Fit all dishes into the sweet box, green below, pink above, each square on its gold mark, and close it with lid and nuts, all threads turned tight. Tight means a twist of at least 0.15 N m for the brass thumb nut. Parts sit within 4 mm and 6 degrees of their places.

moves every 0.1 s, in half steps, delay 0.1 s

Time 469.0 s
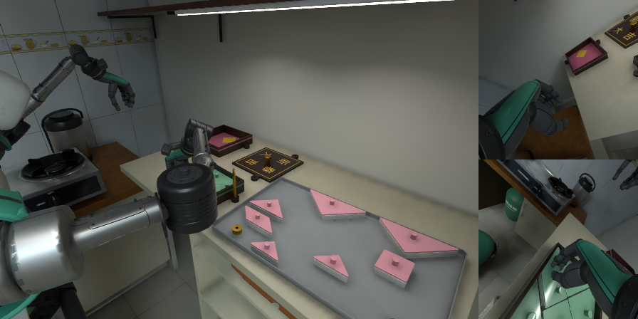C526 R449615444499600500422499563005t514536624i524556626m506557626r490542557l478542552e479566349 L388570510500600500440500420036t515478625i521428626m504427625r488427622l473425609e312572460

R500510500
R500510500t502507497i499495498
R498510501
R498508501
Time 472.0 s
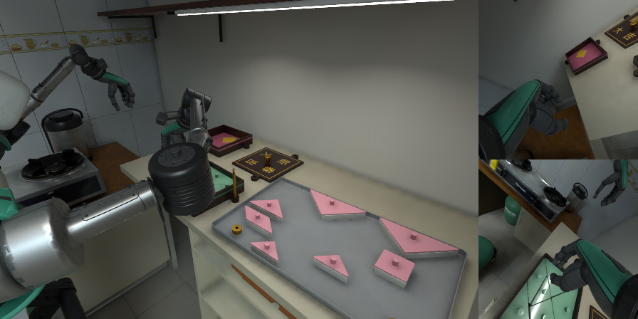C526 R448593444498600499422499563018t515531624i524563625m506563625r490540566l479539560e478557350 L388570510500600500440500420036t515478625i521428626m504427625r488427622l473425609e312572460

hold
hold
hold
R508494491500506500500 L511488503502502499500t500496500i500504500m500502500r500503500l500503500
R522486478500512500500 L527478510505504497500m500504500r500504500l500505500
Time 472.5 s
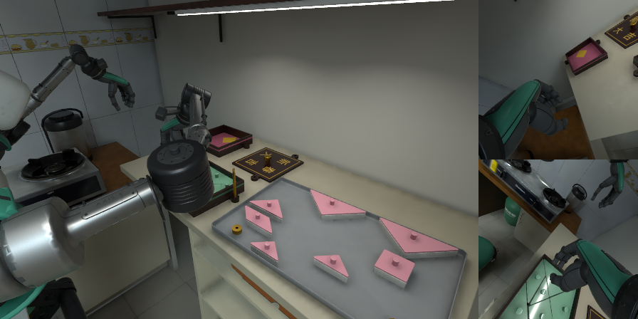C526 R448591444498600499422499563018t515531624i524563625m506564625r490540566l479539560e478556350 L388570509500600500440500420036t515478625i521428626m504427625r488427622l473425609e312572460

R543472459500524500500 L554486517509506495500t500499500i500501500m500501501
R561462442500536500500e534474416 L578502527511508491500t500493499i500504499m500501500
R579454425500548500500e536470394 L601522534515510489500t500499500i500501500m500502500
R590450411500554500500e530472384 L614536541517512486500t500496499i500503499m500502499
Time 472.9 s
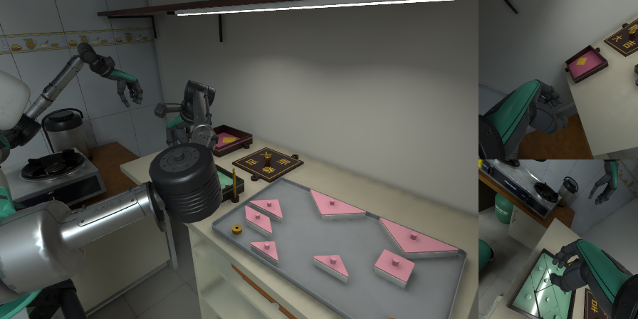C526 R456586437498600500434499575018t515531624i524563625m506564625r490540566l479539560e483553338 L398568513504600505437506423029t515475624i521432625m504430625r488431622l473429609e321573463

R594450407499556498500e520476378 L622558543519514485500t500502500i500499500m500502500
R597450407499556498500e509480387 L623568545519514485500
R595450408497558499500e501490393 L621576546518514483500
R597454407497558499500e494494406 L621578546518514483500
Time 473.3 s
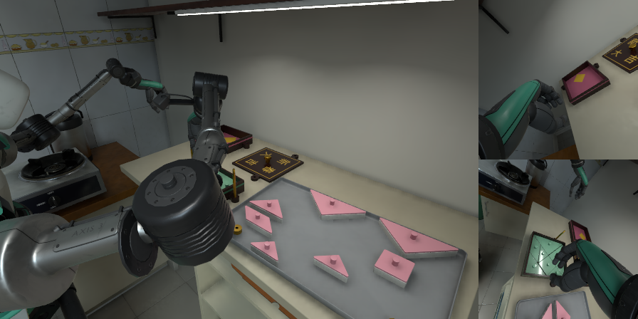C526 R475576417499600501469498595018t515531624i524563625m506563625r490540566l479539560e487548313 L423578522515598515431521430026t515473624i521433625m504432625r488431622l473430609e334579464

R594460407499558498500e489494412 L616578544518514483500
R596472406497556499500 L606578540516512484500
R597484407497556499500 L585576532513508486500
R597494407497558499500 L561578522509506488500
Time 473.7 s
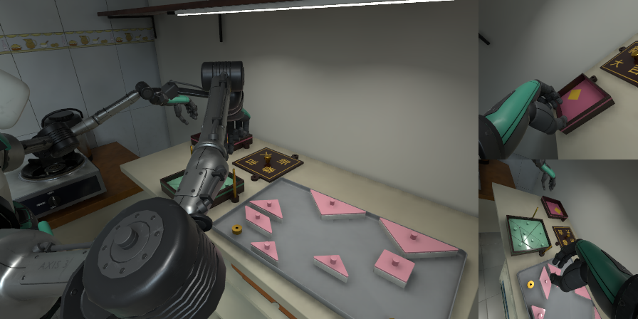C526 R497567395499600501515499599018t515531624i524563625m506563625r490540566l479539560e483549290 L451596532529593523428537442027t515474624i521432625m504432625r488431622l473430609e354586461

R595498408497558499500 L533568513
R594498407497558499500 L511556507
R594498407496558498500 L502538503503500498500
R595500408496556498500e485512465 L498524501
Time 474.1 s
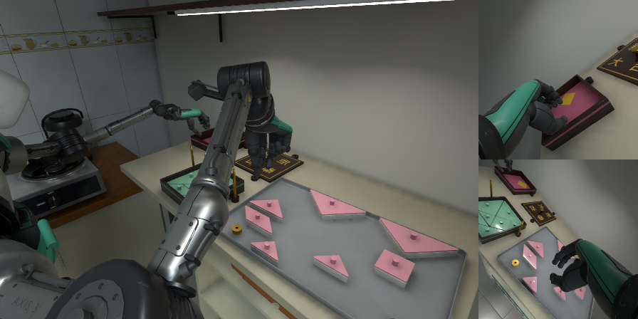C526 R514567377499600501550500586018t515531624i524563625m506563625r490540566l479539560e481552281 L457608534533591525428541444027t515474624i521432625m504432625r488431622l473430609e357589459

R585504419497550499500e487506473
R571508431499542498500
R551512452498530497500
R531514470497518499500
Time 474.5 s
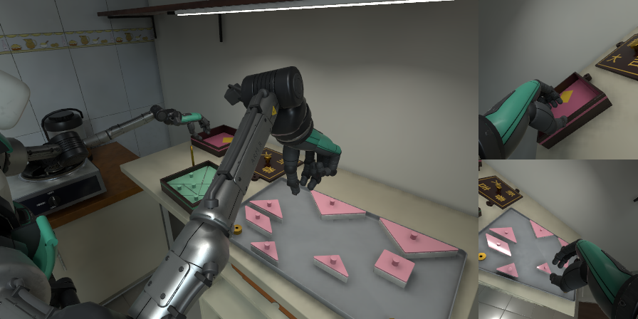C526 R531568360499600501578500563018t515531624i524563625m506563625r490540566l479539560e478555275 L457611534533591526428542445027t515474624i521432625m504432625r488431622l473430609e357591459

R515510487497508499500
hold
L500500500
hold
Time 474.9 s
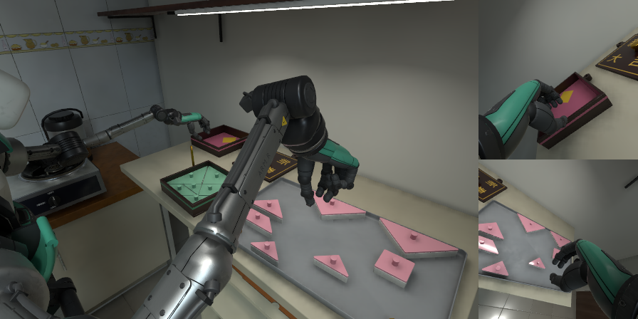C526 R536570356500600500583500556018t515531624i524563625m506563625r490540566l479539560e477556274 L457611534533591526428542445027t515474624i521432625m504432625r488431622l473430609e357591459

hold
L497506499
L496516500
L496530500
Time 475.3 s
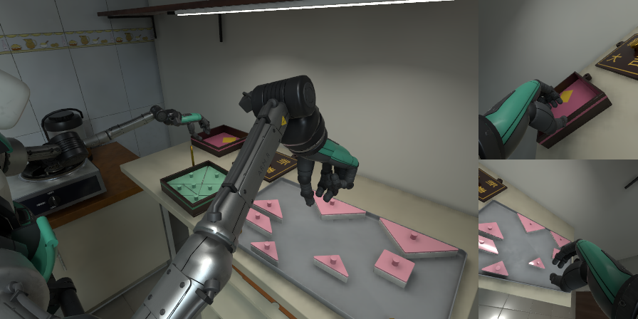C526 R536570356500600500583500556018t515531624i524563625m506563625r490540566l479539560e477556274 L457613534533591526428542445027t515474624i521432625m504432625r488431622l473430609e356591459

L497540499
L499548498
L500544500t500498500i500502500m500503500r500503500l500503500
L500534500t500496500i500504500m500505500r500505500l500505500
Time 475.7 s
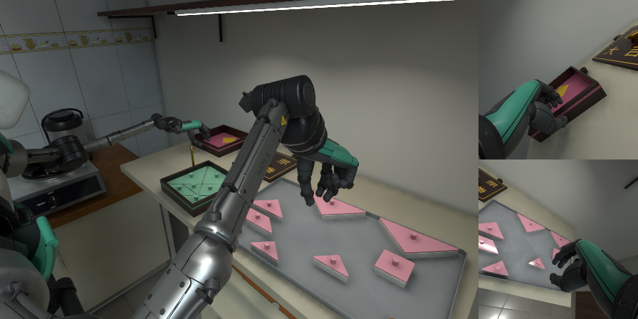C526 R536570356500600500583500556018t515531624i524563625m506563625r490540566l479539560e477556274 L456621534533591526428542445027t515474624i521432625m504432625r488431622l473430609e356594458

L500522500i500504500m500505500r500505500l500505500
L502510499499500498500t500496500i500504500m500505500r500505500l500505500
Lt500497500i500504500m500505500r500505500l500505500
L499500498t500497500i500504500m500505500r500505500l500505500
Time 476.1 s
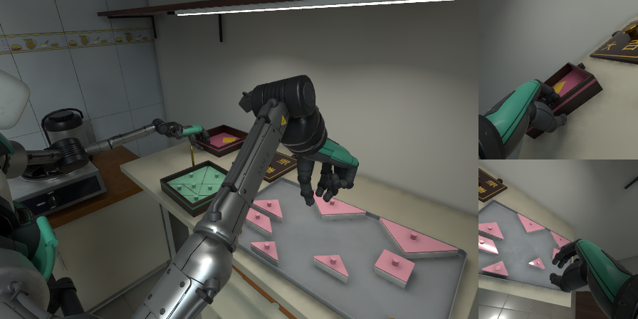C526 R536570356500600500583500556018t515531624i524563625m506563625r490540566l479539560e477556274 L457625534534591526428543445016t515469624i521437625m504439625r488438622l472436609e357596457

Lt500497500i500504500m500505500r500505500l500505500
Lt500496500i500504500m500505500r500505500l500505500
Lt500496500i500505500m500505500r500505500l500505500
Lt500496500i500503500m500501499r500505500l501500500
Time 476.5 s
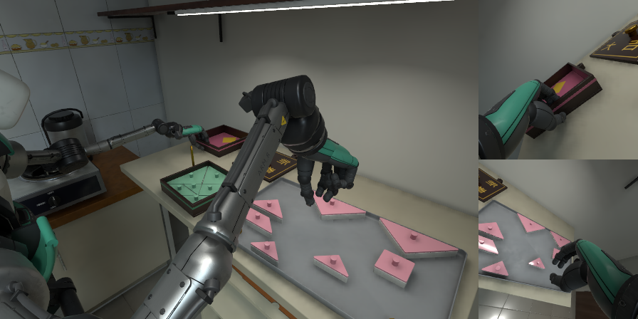C526 R536570356500600500583500556018t515531624i524563625m506563625r490540566l479539560e477556274 L457625534534590526428543445007t515465624i521442625m504445626r488444622l472442609e356596457

Lt500495499i500503499m500502499r500504500l501501500
Lt502480492i499510496m500505497r500503499l501502499
Lt504468484i499517492m500510495r501506497
Lt504466482i499518491m501510495r501507497
L500498500500500500500i499519492m501511495
Lr501506497l500502499
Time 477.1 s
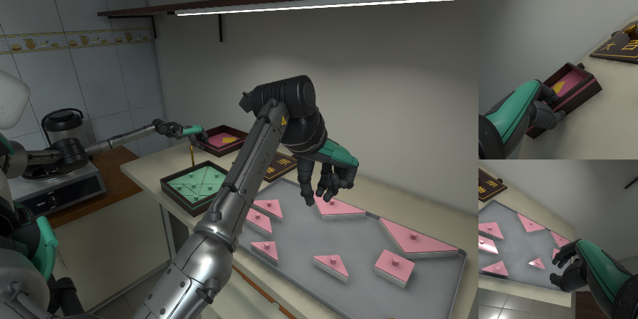C526 R536570356500600500583500556018t515531624i524563625m506563625r490540566l479539560e477556274 L457625534534591525428542445002t516462623i521444625m504446625r487447622l472443609e356596457

Lr501507497
Li499519491
hold
L498498501
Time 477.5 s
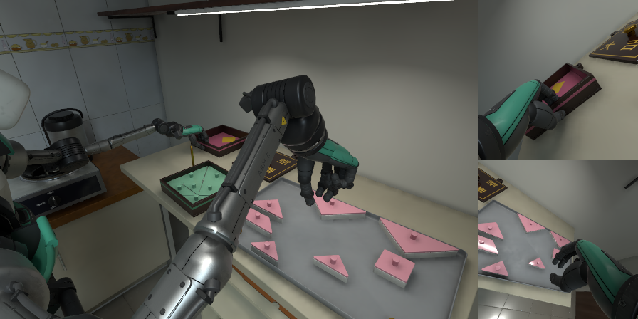C526 R536570356500600500583500556018t515531624i524563625m506563625r490540566l479539560e477556274 L457625534533591525428542445002t517462623i523444625m504447625r487448622l472444608e357596457

L501496502
Lt498466482r501505498
L500496500
Li491519490l501500500
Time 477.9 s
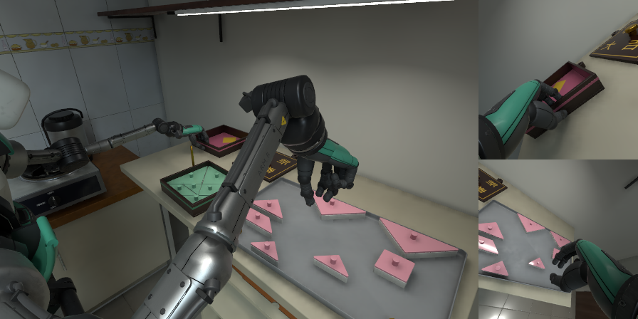C526 R536570356500600500583500556018t515531624i524563625m506563625r490540566l479539560e477556274 L457625534533591525428541444001t520463624i529446625m504448625r487449622l472445608e357595457

hold
L498490501
L498478501t500467483r501507497
L499456498
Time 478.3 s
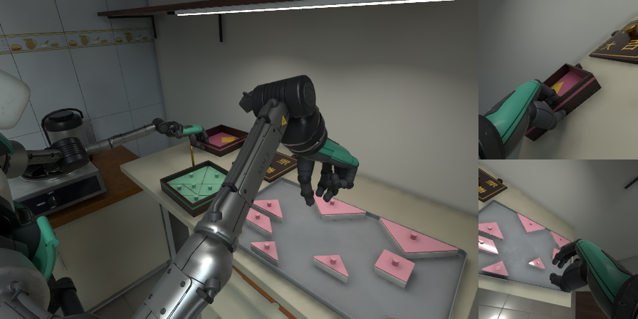C526 R536570356500600500583500556018t515531624i524563625m506563625r490540566l479539560e477556274 L457625534533591525428541445001t517462623i522444625m504448625r487449622l473444608e357595457

L499432494
L499414487e485474513
L497404479
L495402471
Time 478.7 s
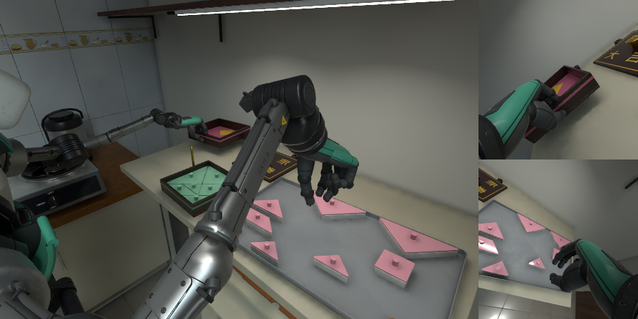C526 R536570356500600500583500556018t515531624i524563625m506563625r490540566l479539560e477556274 L456613533533591525428541444001t517462623i521444625m504448625r487450622l473444608e355592459

L494404462
L496410454502502499500t499467483
L494418446
L493438435
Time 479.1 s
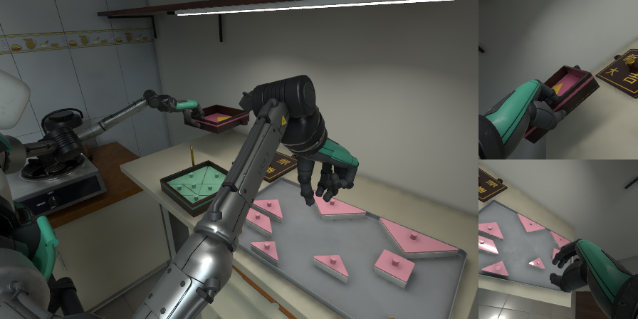C526 R536570356500600500583500556018t515531624i524563625m506563625r490540566l479539560e477556274 L455594526533591525428541445001t517462623i521444625m504448625r487450622l473444608e352587461

L492464426
L494484418502502499500
L494494409e465512499
R498498501 L492498403
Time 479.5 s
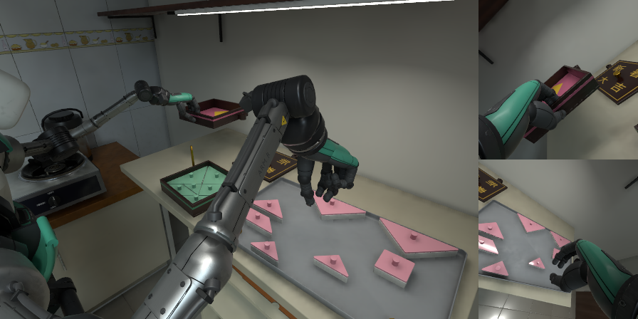C526 R536570356500600500583500556018t515531624i524563625m506563625r490540566l479539560e477556274 L454585511533591525428542445001t517462623i521444625m504448625r487450622l473444608e347588462

R497496502 L490500399t498468483r502506497
R486492512502490499500 L491500397502502499500
R470488531504478495500 L491500397502504499500
R450486554508462493500t500495500i500505500m500504500 L491502397
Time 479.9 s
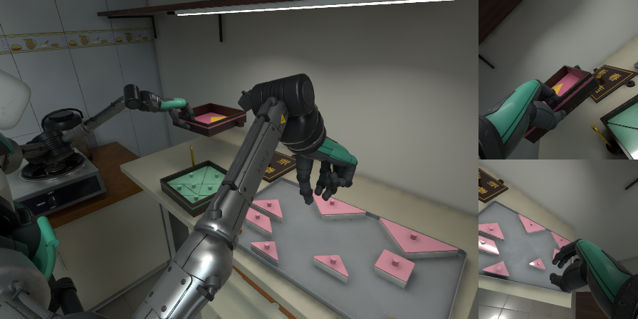C526 R535570357500600500581500558018t515531624i524563625m506563625r490540566l479539560e478556274 L452585491534591526428542446001t517462623i521444625m504448625r488450622l473444608e341590461

R431486577511446491500 L491500397
R418492591515434489500 L491500397
R412496599517430490500i500501500e508492518 L492500398500502500500e511506496
R411502602518428494500e512488528 L492500403e517506497
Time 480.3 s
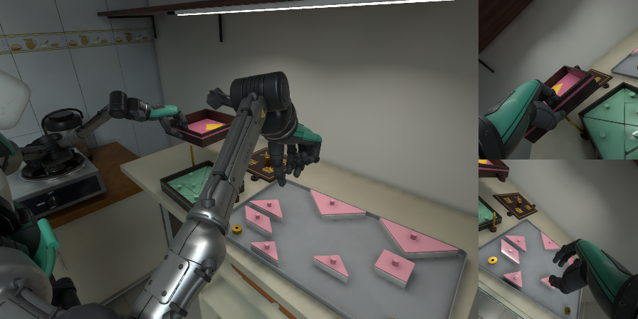C526 R522567373506600508555490583026t515526624i524568625m506567625r490540566l479539560e479556276 L449585469534590526427543447001t517462623i521444625m504448625r488450622l473444608e341593460

R411504602519428496500 L493498412502502499500e521508497
R411512602521426500500 L495500420e526512497
R412516604522426501500 L496500429t497468484r500505497e528506496
R415522604521428504500 L496500437500502500500
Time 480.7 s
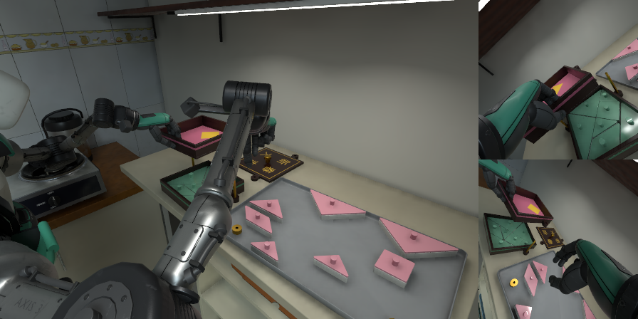C526 R504568395502597522506478597027t515526624i524568625m506567625r490540566l479539560e482553284 L447586451535590525427543447001t517462623i521444625m504448625r488450622l473444608e346594460

R415528604520428507500 L495498447
R419530600518432508500 L496500456
R427528590517438509500 L496504465
R444520571514452508500e503522597 L498508476
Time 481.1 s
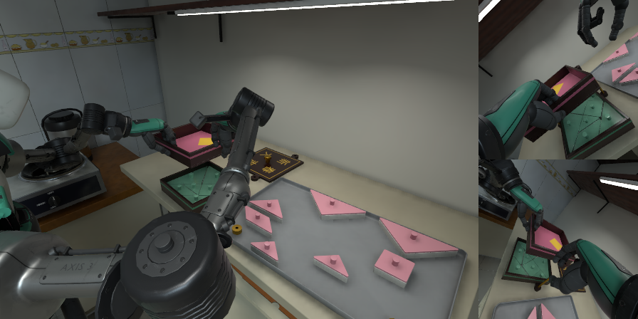C526 R486573417484594531459465584027t515526624i524568625m506567625r490540566l479539560e488556304 L446586439534591524426542448001t516462623i521444625m504448625r487450621l473444608e351595458

R462514547508468507500 L497512483
R479506524504484502500 L498510489502500496500
R491502508503494501500 L499504494
hold
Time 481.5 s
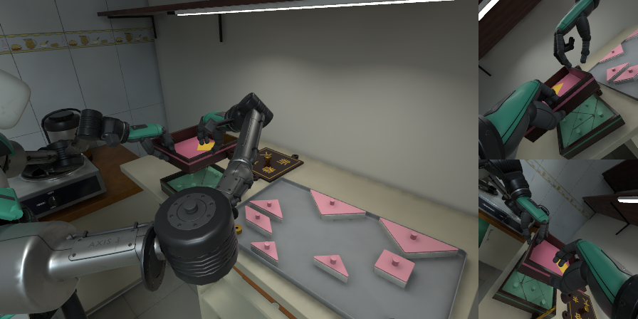C526 R478577429472591532441458569027t515526624i524568625m506567625r490540566l479539560e488560320 L446589436535590525426543448001t516462623i521444625m504448625r487450621l473444608e352597457

R499498498500500500500
Lt497468483r502507497
hold
hold
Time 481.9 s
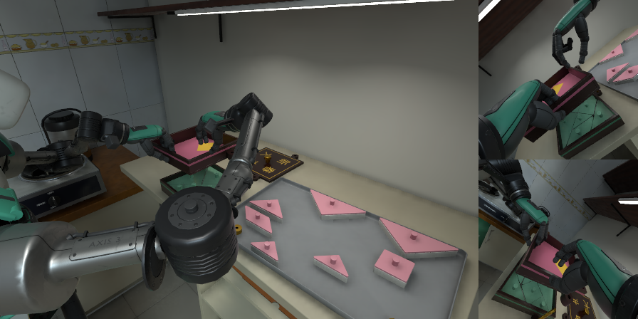C526 R477576429472591532440458568027t515526624i524568625m506567625r490540566l479539560e488560320 L446589436535590525426543448001t516462623i521444625m504448625r487450621l473444608e352597457

R500500500500496500500
R499502503500492500500
R500508507500488500500
R498516508500486500500
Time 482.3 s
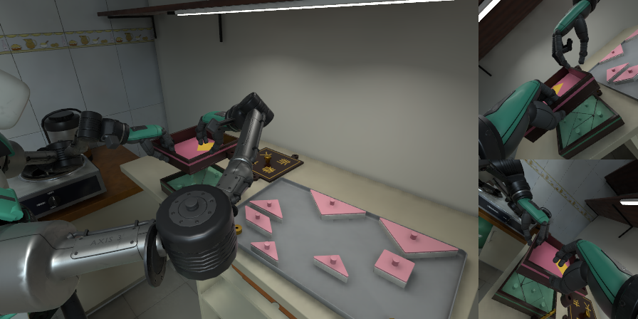C526 R477577429471591531438458566027t515526624i524568625m506567625r490540566l479539560e488560322 L446589436535590525426543448001t516462623i521444625m504448625r488450622l473444608e352597457

R496528505e498526517
R498534501500496500500
R499536498
R499532498t500502500i500498500m500497500
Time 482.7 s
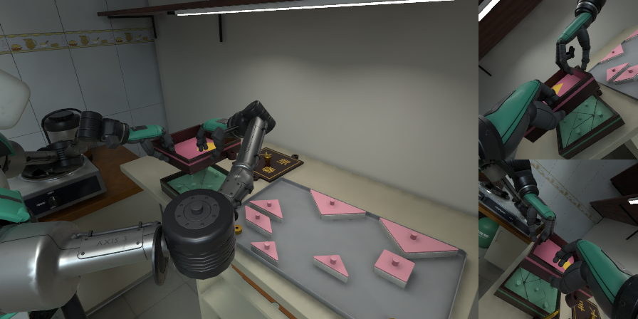C526 R477583430469591529434457562027t515526624i524568625m506567625r490540566l479539560e488565325 L446589436535590525426543448001t516462623i521444625m504448625r488450622l473444608e352597457

R499526498t500504500i500495500m500495500
R500516500t500504500m500495500
R500506500t500504500i500495500m500495500
Rt500503500i500495500m500495500
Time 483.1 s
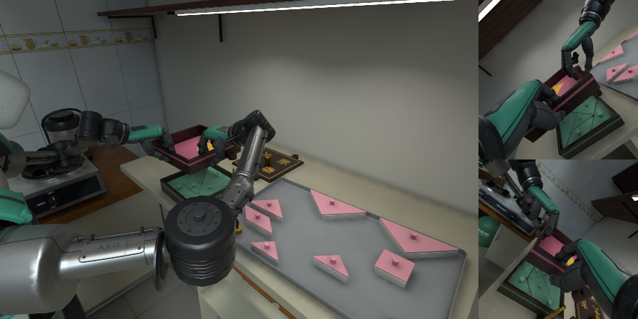C526 R477588431469591529434458562017t515530624i524563625m506562625r490540566l479539560e488567325 L446589436535590525426543448001t516462623i521444625m504448625r488450622l473444608e352597457

Rt500503500i500495500m500495500 L499496498503500498500
Rt500503500i500495500m500495500
Rt499504500i500495500m500495500
Rt499504500i500495500m500494500 Lt496468484
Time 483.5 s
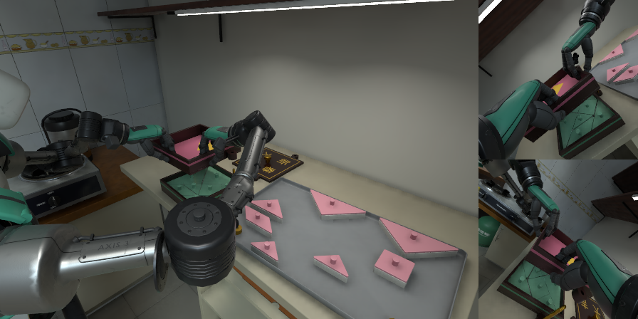C526 R477588430469591529434458562009t516533624i524557626m506557626r490540566l479539560e488567325 L446589436535590525426543448001t516462623i521444625m504448625r488450622l473444608e352597457

Rt500504500i500494500m500499499
Rt501506498i499496498m500496497
Rt502520492i497490495m499490494r500500497l500501498
Rt504533484i496484492m499484491l501500497 L497498499
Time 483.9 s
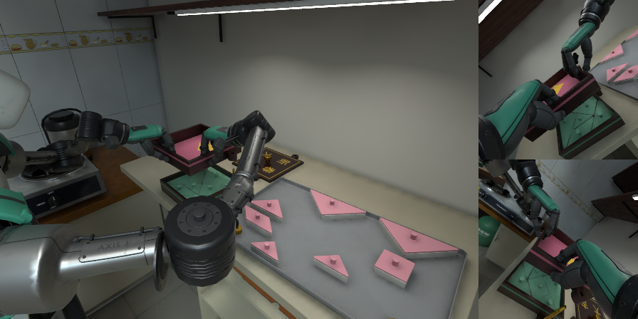C526 R477588431469591529434458562005t515535624i524555626m506555625r490540566l479539560e488567325 L446589436535590525426543448002t516462623i521444625m504448625r488450622l473444608e352597457

Rt505534482i496483492m499482490r500500497l501501497
Ri495482492r500500497l501501497
hold
Ri493482491r500500497l500500498
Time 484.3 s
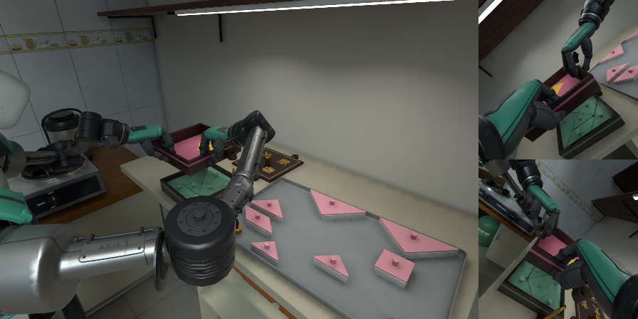C526 R477588431469591529434458562001t516537623i527554625m505554625r490540562l479540556e488567325 L446589435535590526426544448001t515462623i521444625m504448625r488450622l473444608e352597457

R499498498500500500500t503533483r500501497l500500498 L498500501
R499506494500504500500 L499508503499504498500
R498516492497508499500r500501497l500501498 L499518503498508497500
R498522489497510499500 L498524501498510497500
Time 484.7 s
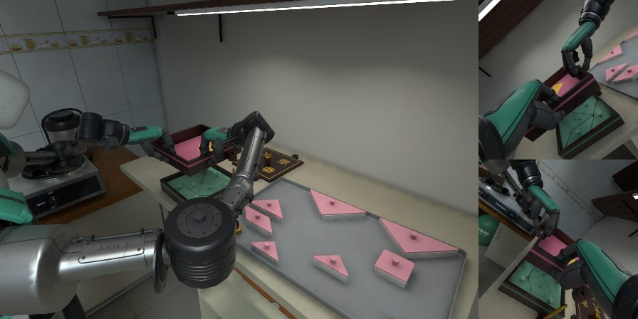C526 R477590430471591528436459565001t515538623i524554625m505554625r490541558l478540553e488568323 L446591436536590523425543450002t515462623i521444625m504448625r488449622l473444608e349598457

R498520489497508499500 L498522501498510497500
R499510494500506500500r500501499l500501499 L498512501
R499502498
L499498498
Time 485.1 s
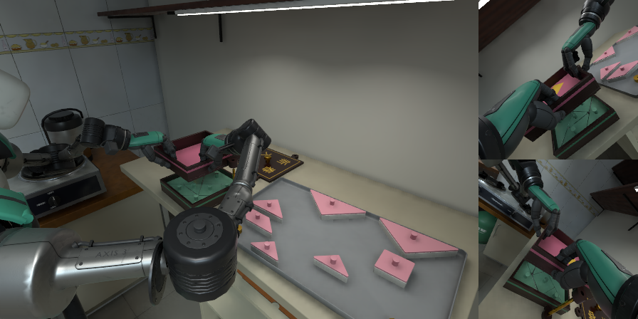C526 R477593429473592529438460568001t515538623i524554625m505554625r490542557l478542552e489569320 L446594436538590520423543453001t515462623i521444625m504448625r488449622l473444608e345600457

R499498498500500500500
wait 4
R500496500 L499498498
hold
hold
R499496498
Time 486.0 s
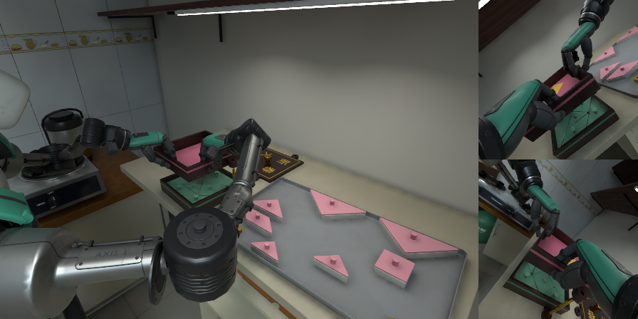C526 R477593429473592529438461568001t515538623i524554625m505554625r490542556l478542551e489568320 L446595436538590520423543453001t515462623i521444625m504448625r488450622l473444608e345600457

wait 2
R500502500 L499500498502502499500
R502504499501500502500 L500504500
R500508500 L500508500
R500512500 L500510500
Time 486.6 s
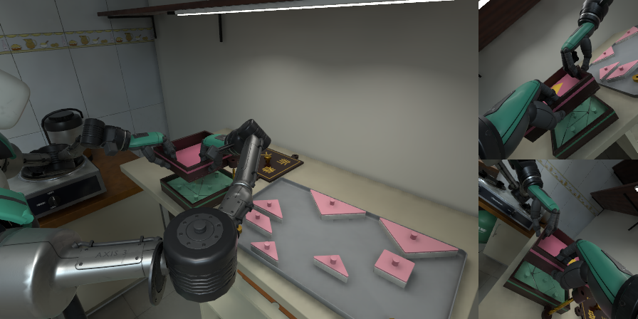C526 R477593429473592529438460568001t515538623i524554625m505554625r490542556l478542551e489569320 L446595436538590520423543453001t516462623i521444625m504448625r488450622l473444608e344600457

R499514498 L499512498
R499514498 L499514498
R499512498t503532484i495481491r500501499 L499514498502500499500
R500512500e500500496 L499512498
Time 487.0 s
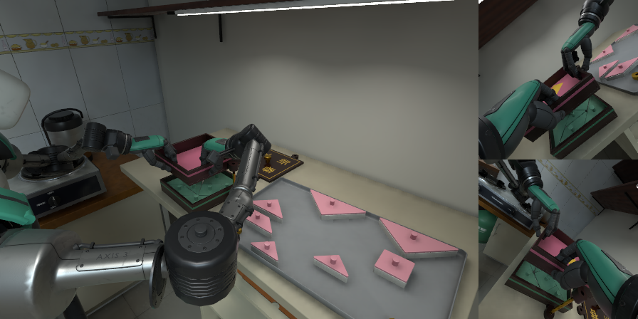C526 R477596429473592529438460568001t515538623i524554625m505554625r490542556l478542551e489570320 L446598436538590520423543453001t515462623i521444625m504448625r488450622l473444608e343601457

hold
R499500498 Lt497469484m501510494r501508495
hold
R499498498
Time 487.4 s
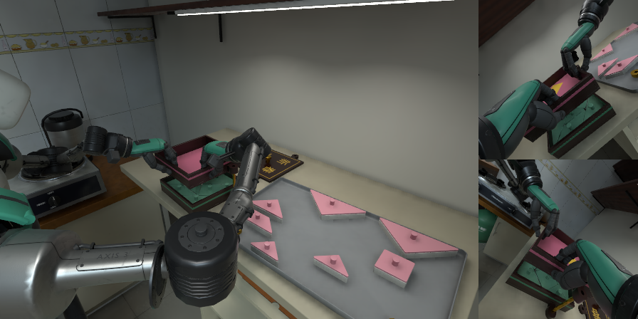C526 R477598429473592529438460568001t515537623i526554625m505554625r490543556l478542551e489570320 L446600436538590520423543453001t516462623i521444625m503448625r488450621l473444608e343602456

Lr501507496
Ri493480490
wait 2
L498500501
R500502500498502501500 L499502503500500500500
R498506501 L499504503
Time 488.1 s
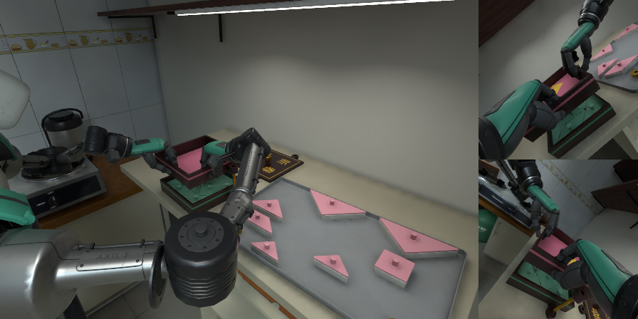C526 R477598429473592529438460568001t515538623i525554625m505554625r490543556l478542551e489570320 L446600436538590520423543453001t516462623i521444625m503448625r488450621l473444608e342602456

R500508500 L498508501500500500500
R499508498 L497510499
R499508498 L499510498
R499508498501500502500 L500508500
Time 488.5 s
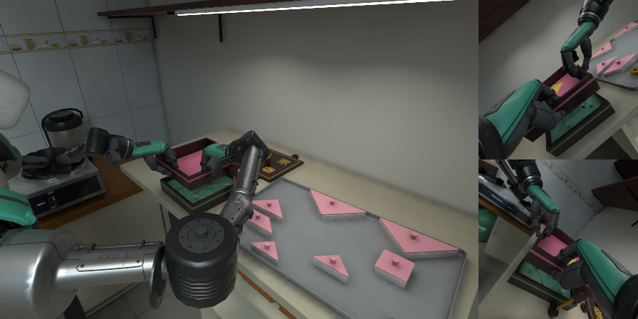C526 R477601429473592528439461569001t515538623i525554625m505554625r490543556l478542551e489571320 L446602436537591519422542453001t515462623i521444625m503448625r488449621l473444608e341602456

R499510498 L500510500
R500510500 L498510501
R500510500 L497510499
R499508498 L499510498
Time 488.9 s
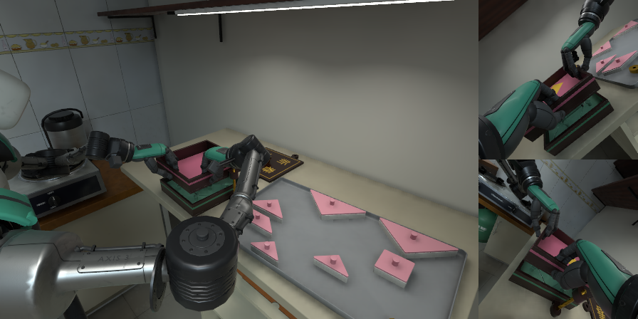C526 R477603429472592528439460569001t515538623i524554625m505554625r490543556l478542551e488572320 L446605436537591519422542453001t515462623i521444625m503448625r488449621l473444608e340603456

R499508498 L499510498
R499508498 L500510500e492496502
R499510498 L500510500e492496502
R499510498 L498508501e495500499
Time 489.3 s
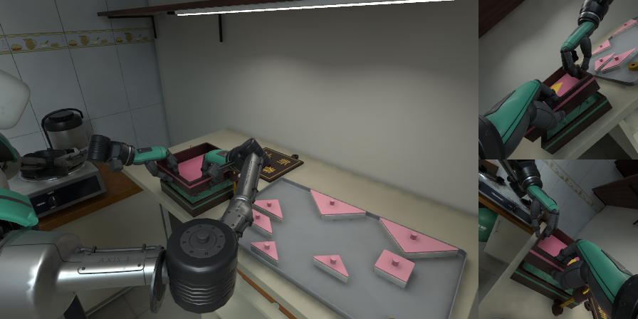C526 R477606429472592528439461569001t515537623i524554625m505554625r490543556l478542551e488573320 L446607436537591519422542453001t515462623i521444625m503448625r488449621l473444608e339603456

R499510498 L497510499
R500508500 L499510498
R500508500 L499510498
R500508500 L500508500
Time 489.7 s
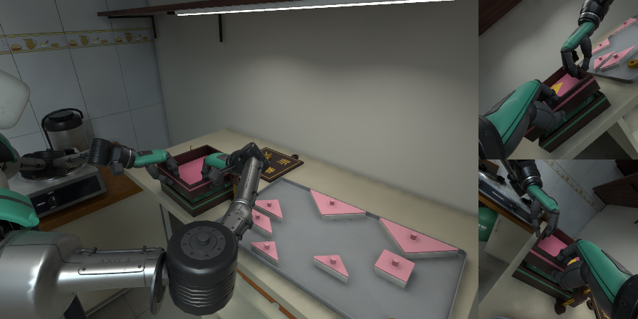C526 R477608429472592528439461569001t515537623i524554625m505554625r490543556l478542551e488574320 L446610436537591519422542453001t515462623i521444625m503448625r488449621l473444608e338604455

R499510498 L498510501
R499510498 L498510501
R499510498 L499510498
R499508498t504532484i494479489 L499508498
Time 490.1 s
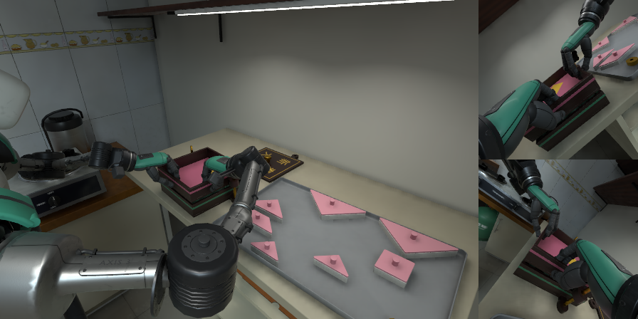C526 R477611429472592528439461569001t515537623i524554625m505554625r490543556l478542551e488575320 L446612436537591519422542453001t515462623i521444625m503448625r488449621l473444608e337605455

R499508498 L499510498
R500506500 L500508500
hold
hold
